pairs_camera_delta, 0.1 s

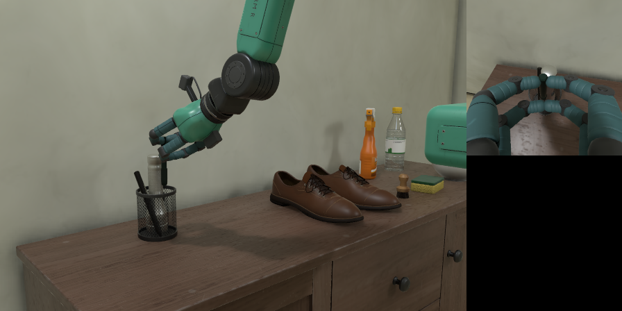R -132 -9 907, -64 47 61, 62 -14 77, 6, tips 19 -11 131, 18 10 131, -18 6 130, -18 -6 130. Camera 329, -1 -98 -17

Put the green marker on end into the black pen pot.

position x=+1 y=+29 z=+6 rotation rx=+1.1 ry=-0.5 rz=-0.6 grip=-6 thumb thumb_x=+0 thumb_y=+3 thumb_z=-2 index index_x=+0 index_y=-6 index_z=-3 middle middle_x=+0 middle_y=-4 middle_z=-2 ring ring_x=+0 ring_y=+4 ring_z=-2
